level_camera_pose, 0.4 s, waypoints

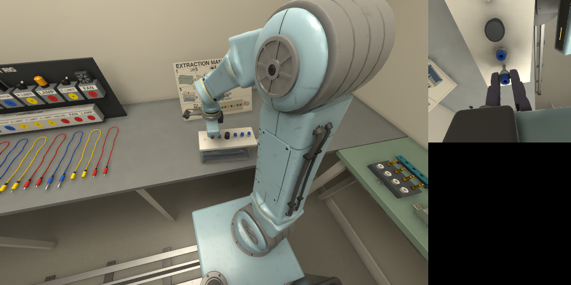R -10 453 411, 0 100 0, 12 0 -99, 17. Base. Head -15 52. Camera 608, 0 79 62, 100 0 0
R497613353500600500512500401017 B500500500 E500500

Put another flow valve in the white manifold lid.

R497618353500600500512500401011
